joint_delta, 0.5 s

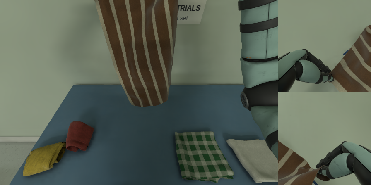R joints 94 31 -7 86 57 -86 42, 655 -97 1349, 72 29 -63, 58 24 78, 0, tips 11 35 104, 18 39 104, 3 40 104. L joints 106 63 -50 85 83 -61 60, 665 136 1300, 56 -36 -75, -76 16 -64, 0, tips 13 -33 106, 18 -43 106, 4 -40 105. Torso joints 194. Base. Head 0 30. Camera 184 1 1322, 76 0 -65, 0 -100 0

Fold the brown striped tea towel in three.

R505473461463393483564500t506532482i497481488m501490494 L514491483502341490532500t504464480i497525487m500510494 B500500500
